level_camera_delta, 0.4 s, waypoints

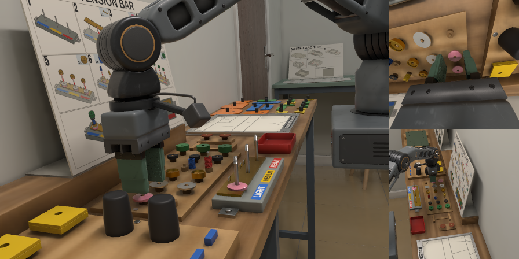R -86 163 495, 1 100 0, -36 1 -93, 39. Camera 202, -1 19 98, 100 8 0

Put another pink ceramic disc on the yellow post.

R500517500500500500500
